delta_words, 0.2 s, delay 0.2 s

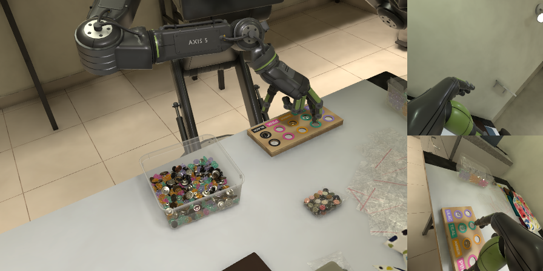R 156 555 758, -2 100 0, 95 2 -31, 96, tips 15 -12 123, 23 104 125, 7 106 125, -10 40 66, -22 39 59. L 293 212 619, -79 11 -60, -57 22 79, 96, tips 15 12 123, 21 -106 124, 4 -106 125, -13 -107 122, -28 -104 102. Camera 602, -5 62 78, 100 9 0

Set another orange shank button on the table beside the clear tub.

R left 28 up 14 near 52 tipnear 9 cw 7 tipright 10 close 30t500521502i500483501m500481501r500500499l500500500 L right 0 tipaway 0
